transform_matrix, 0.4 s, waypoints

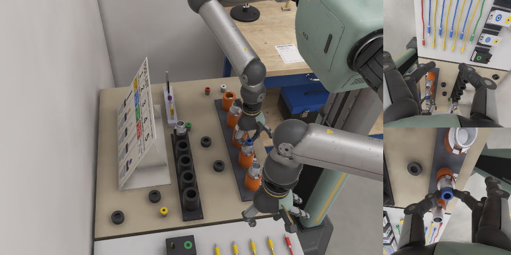R 309 40 1000, -7 2 -100, -97 -25 7, 19, tips 0 -19 145, 23 79 145, 0 17 146, -23 81 144. L 416 398 1134, -1 -1 -100, 100 0 -1, 46, tips 0 33 145, 23 -102 129, 0 -31 146, -23 -102 129. Base. Camera 706 761 1951, -17 -65 -74, -97 24 1
right matrix: 0.246 -0.966 -0.074 0.309 -0.969 -0.248 0.018 0.040 -0.035 0.067 -0.997 1.000; gripper: 0.019; thumb: 0.000 -0.019 0.145; index: 0.023 0.079 0.145; middle: 0.000 0.017 0.146; ring: -0.023 0.081 0.144
left matrix: 0.004 1.000 -0.011 0.416 1.000 -0.004 -0.006 0.398 -0.006 -0.011 -1.000 1.134; gripper: 0.046; thumb: 0.000 0.033 0.145; index: 0.023 -0.102 0.129; middle: 0.000 -0.031 0.146; ring: -0.023 -0.102 0.129
base: 0.000 0.000 0.000

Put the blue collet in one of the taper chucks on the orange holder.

right matrix: 0.246 -0.966 -0.074 0.308 -0.969 -0.248 0.017 0.039 -0.035 0.067 -0.997 1.001; gripper: 0.023; thumb: 0.000 -0.021 0.145; middle: 0.000 0.018 0.146; ring: -0.023 0.080 0.145
left matrix: 0.004 1.000 -0.012 0.416 1.000 -0.004 -0.006 0.398 -0.006 -0.011 -1.000 1.134; thumb: 0.000 0.032 0.145; index: 0.023 -0.102 0.130; middle: 0.000 -0.032 0.146
